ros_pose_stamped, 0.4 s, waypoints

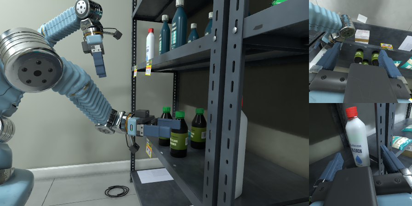R 652 -125 174, 79 -61 1, -61 -79 0, 94. L 456 91 334, 19 -9 -98, 6 100 -7, 94. Camera 451 -643 307, 27 96 -11, 96 -27 2
right_pose: {position: {x: 0.6522, y: -0.1254, z: 0.1735}, orientation: {x: 0.668, y: -0.225, z: 0.672, w: 0.229}}
right_gripper: {position: 0.0937}
left_pose: {position: {x: 0.4564, y: 0.0913, z: 0.3345}, orientation: {x: 0.027, y: 0.994, z: -0.040, w: 0.094}}
left_gripper: {position: 0.0940}

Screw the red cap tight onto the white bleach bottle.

right_pose: {position: {x: 0.6448, y: -0.1236, z: 0.1739}, orientation: {x: 0.670, y: -0.219, z: 0.673, w: 0.222}}
left_pose: {position: {x: 0.4566, y: 0.0913, z: 0.3345}, orientation: {x: 0.027, y: 0.994, z: -0.040, w: 0.095}}
